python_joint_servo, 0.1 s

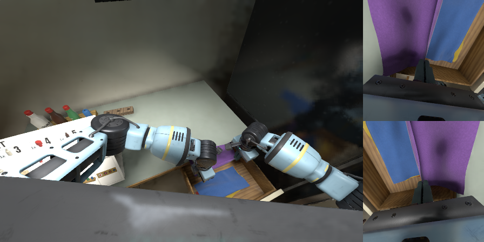R joints 54 40 -61 95 -127 85 108, 443 -245 779, 0 0 -100, 88 47 0, 2. L joints 81 2 -106 87 66 -73 30, 345 -60 779, 0 0 -100, -88 -47 0, 2. Torso joints 487. Base. Head 5 50. Camera 130 7 1405, 64 6 -77, 9 -100 0
right.servo_j([0.948, 0.705, -1.062, 1.655, -2.216, 1.492, 1.881])
right.gripper.move(0.002)
left.servo_j([1.409, 0.030, -1.848, 1.523, 1.147, -1.282, 0.532])
left.gripper.move(0.002)
torso.move(0.487)
base.move(0.000, 0.000, 0.000)
head.move(0.089, 0.872)

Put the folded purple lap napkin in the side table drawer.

right.servo_j([0.916, 0.737, -1.064, 1.691, -2.226, 1.473, 1.891])
right.gripper.move(0.000)
left.servo_j([1.387, 0.011, -1.860, 1.529, 1.123, -1.283, 0.567])
left.gripper.move(0.000)
